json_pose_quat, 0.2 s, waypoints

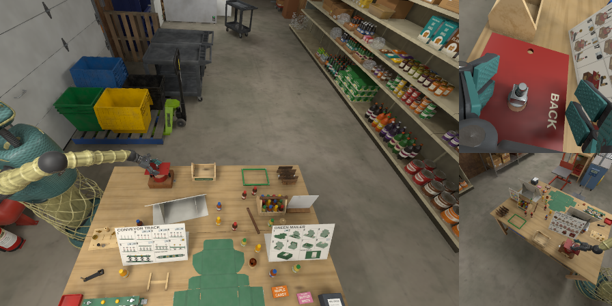R 795 247 211, 72 16 -68, 23 -97 1, 92. Base. Camera 1469 -595 1518, -9 66 -75, 98 20 6
{"arm": {"position": [0.795, 0.247, 0.211], "rotation": [0.044, -0.909, -0.107, -0.400], "gripper": 0.092}, "base": [0.000, 0.000, 0.000]}

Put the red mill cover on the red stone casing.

{"arm": {"position": [0.795, 0.248, 0.192], "gripper": 0.080}}
